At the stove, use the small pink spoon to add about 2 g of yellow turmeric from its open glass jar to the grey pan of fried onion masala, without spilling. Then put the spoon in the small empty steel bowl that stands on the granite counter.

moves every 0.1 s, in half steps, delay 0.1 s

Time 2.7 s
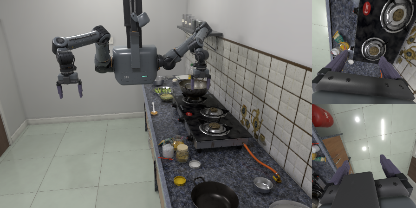C523 R382622561500600500401500488094e415548630 L571636627500600500599499512094e585551700

hold
R500498500 L500498500
R500490500e500490500 L500490500e500490500
R500480500e500478500 L500480500e500478500
R500470500e502470499 L499470498e500470500
R500464500e500464500 L500462500e500464500
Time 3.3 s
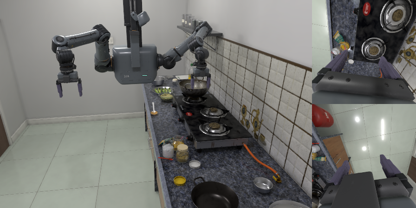C523 R382618561500600500401500488094e415544630 L571633627501600500599499512094e585547700

R500454500e496458502 L500454500e498458501
R500448500e495456503 L500450500e496456502
R500456500e498460501 L500456500e498458501
R500462500e500460500 L500462500e500460500
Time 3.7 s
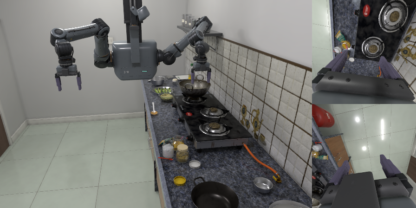C523 R382608561500600500401500488094e415535630 L571623627501600500599499512094e584538700

R500462500e500460500 L500462500e502460499
R500458500e500460500 L500460500e500460500
R500462500e500462500 L500462500e500462500
R500462500e500462500 L500460500e500462500
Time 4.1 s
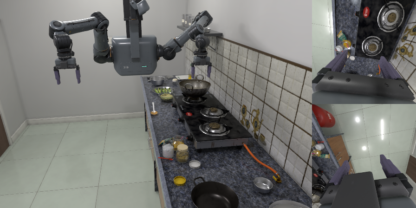C523 R382599561500600500401500488094e415526630 L571614627500600500599499512094e584529700

R500462500e499462498 L500462500e500462500
R499462498e500462500 L500462500e500462500
R500464500e500462500 L501464502e502462499
R500460500e500460500 L500460500e500460500
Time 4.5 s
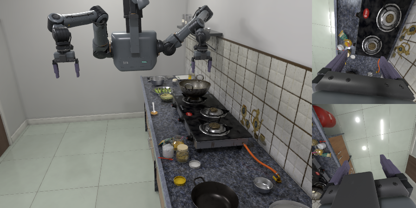C523 R382591561500600500401500488094e415517630 L571605627500600500599499512094e584520700

R500460500e502460499 L500462500e500460500
R500460500e500460500 L500460500e500460500
R500460500e500460500 L500460500e500460500
R500460500e500460500 L500460500e500460500
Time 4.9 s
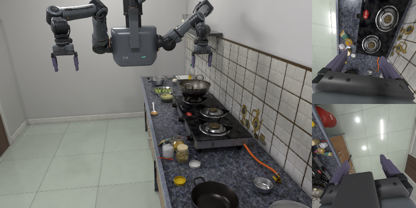C523 R382582561500600500401500488094e415509630 L571597627500600500599499512094e584511700

R500462500e500460500 L500462500e500460500
R500462500e500460500 L500460500e500460500
R500460500e500460500 L500460500e502460499
R500458500e500460500 L500460500e500460500
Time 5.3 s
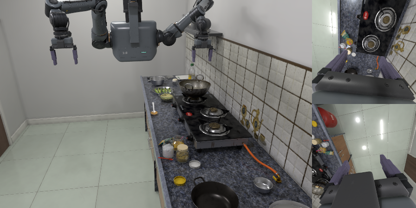C523 R382573561500600500401500488094e415500630 L571588627501600500599499512094e585502700

R500460500e500460500 L500460500e500460500
R500462500e502462499 L500462500e502460499
R500470500e505464497 L500470500e504464498
R500480500e505472497 L500480500e505474497
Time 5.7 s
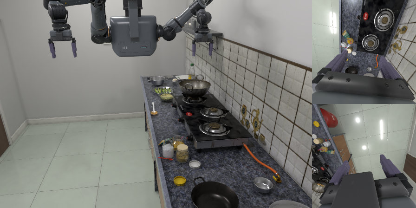C523 R382565561500600500401500488094e415491630 L571579627501600500599499512094e585494700

R500490500 Le502486499
hold
L500498500
hold
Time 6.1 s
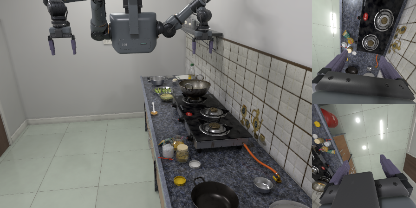C523 R382563561500600500401500488094e415489630 L571578627500600500599500512094e585492700

hold
hold
B501499501
B505497504
B510494507
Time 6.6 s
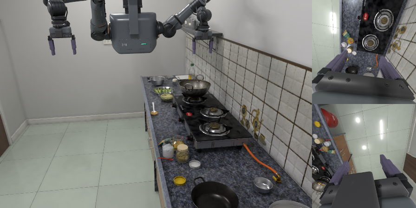C523 R382563560500600500401500488094e415489629 L571578627501600500599499512094e585492699

B516490510
B521487514
B525485518
B530482521
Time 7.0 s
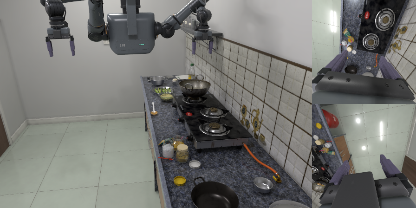C523 R384563547500600500401500484094e414489618 L570578622500600500599500517094e581492695

B535479524
B539477527
B542475529
B546473532
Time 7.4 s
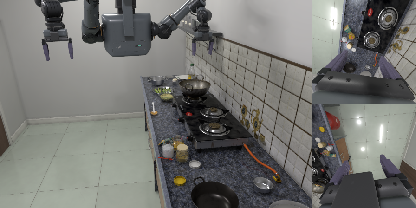C523 R390563524500600500403500476094e414489596 L568578614500600500597500524094e573492687

B550471534
B553469536
B555468538
B557467540
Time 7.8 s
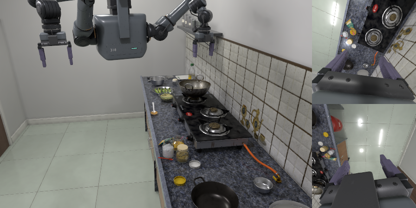C523 R400563492500600500406500465094e416489567 L568578601500600500594500535094e565492675

B560466541
B562465542
B562464543
B562464543
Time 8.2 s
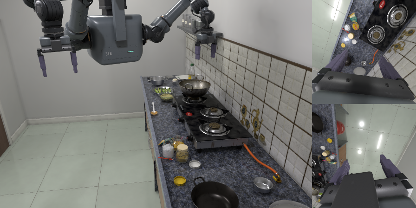C523 R417563458500600500412500453094e423489534 L569577587500600500588500547094e556492660

B562464543
B563464543
B562464543
B561465542
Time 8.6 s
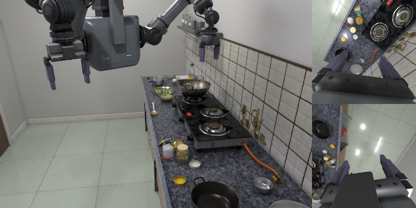C523 R439563424500600500419500442094e435489501 L572577573500600500581500558094e550492644

B559466541
B557467539
B555468537
B552470536
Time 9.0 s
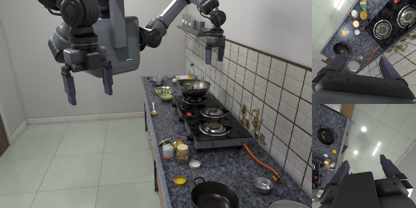C523 R462563397500600500426500432094e449489472 L576578561500600500574500568094e546492628

B549472534
B545473531
B541475529
B537478526
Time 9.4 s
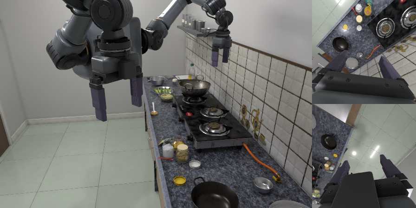C523 R484563377500600500433500425094e463489450 L581578551500600500567500575094e544492615

B533480523
B529483520
B524486517
B519488513
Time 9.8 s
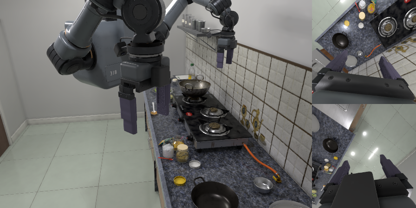C523 R499563365500600500438500421094e473489437 L585577545500600500562500579094e544492607

B514491510
B509494506
hold
hold
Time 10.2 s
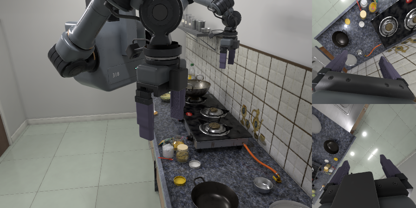C523 R503563361500600500440500420094e477489433 L586577543500600500560500580094e543492604

hold
hold
hold
L499514503500500500494
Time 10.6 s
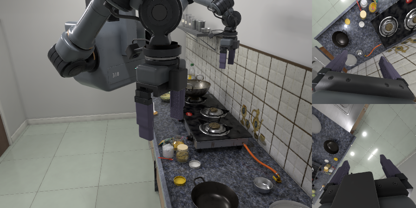C523 R503563361500600500440500420094e476489433 L586577543500600501560499580094e543492604

L497530506500498500488
L491550512
L488568516499496498487
L485584519499496498500
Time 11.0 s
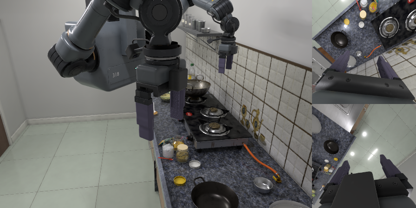C523 R503563361500600500440500420094e476489433 L584588546501600500559499581076e546498607

L483594523499496498493
L479596525498496496500
L476596527498494496494
L475594529498494496500
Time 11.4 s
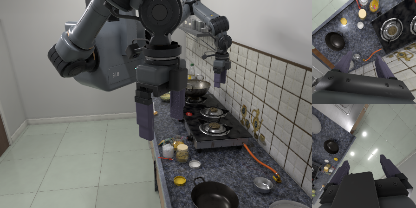C523 R503563361500600500440500420094e476489433 L580609551502600499556499583063e551510614

L476594531498496496494e505552529
L476592531498496496500e503548523
L472590533498494496494e499540523
L471590534497494495500e498534517
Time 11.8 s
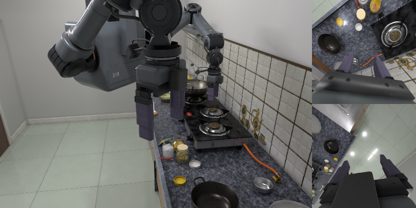C523 R503563361500600500440500420094e476489433 L574630558505600497552500585051e552521620

L471590534497496495494e499528514
L469588535497496495500e502526508
L468588538497494495494
L466588541496494493500
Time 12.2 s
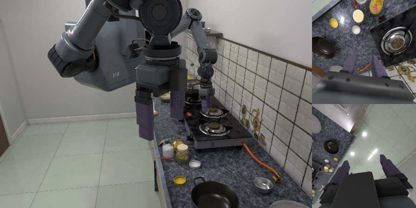C523 R503563361500600500440500420094e476489433 L567650566509600495549500587039e552528622

L464584542496494493493
L462582543496496493500
L459582542495496491494
L457580546495494491500
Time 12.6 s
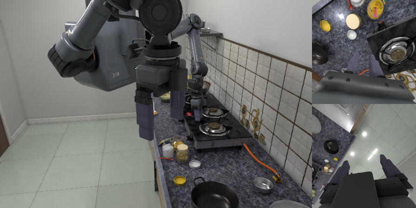C523 R503563361500600500440500420094e476489433 L559668576514599493546500589026e552536624

L456578549495494491500
L456576549494494489500
L455572547494496489500
L459564542495496491500
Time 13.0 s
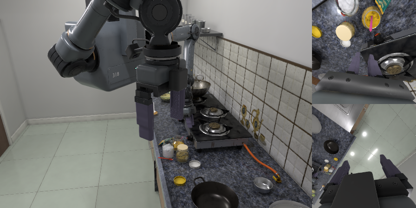C523 R503563361500600500440500420094e476489433 L549686587521597490542500591026e550550627

L466552534495496491500
L475536525
L484522517500498496500
L495510507
